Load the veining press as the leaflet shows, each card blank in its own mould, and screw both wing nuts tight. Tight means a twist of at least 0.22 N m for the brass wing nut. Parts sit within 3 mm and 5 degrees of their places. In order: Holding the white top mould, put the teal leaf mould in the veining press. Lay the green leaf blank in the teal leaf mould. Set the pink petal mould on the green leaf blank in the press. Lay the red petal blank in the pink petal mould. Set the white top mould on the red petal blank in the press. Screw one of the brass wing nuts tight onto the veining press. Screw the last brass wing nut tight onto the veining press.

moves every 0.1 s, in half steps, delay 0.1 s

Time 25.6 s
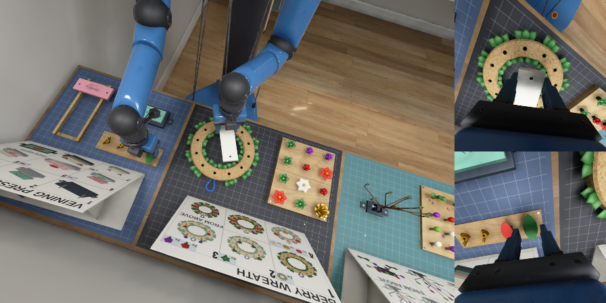C570 R446678310499600500596501472041e455612389 L512666329500600500599500512050e555632392

hold
hold
hold
hold
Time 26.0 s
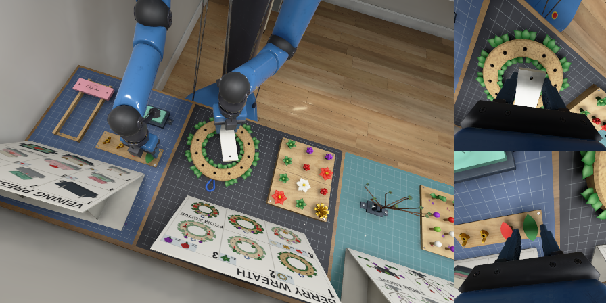C570 R446679310499600500596501472041e456612389 L512666330500600500599500512050e555632392

R500512500
R500522500500502498500
R500522500
R500518500
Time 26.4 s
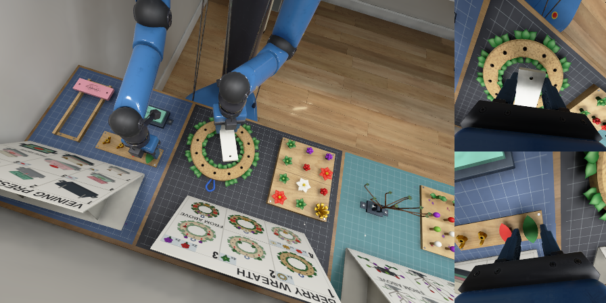C570 R446681310500600500596500471041e455612389 L512666330500600500599500512050e555632392

hold
R500502500
R500500500500500500497
hold
R500498500500500500496
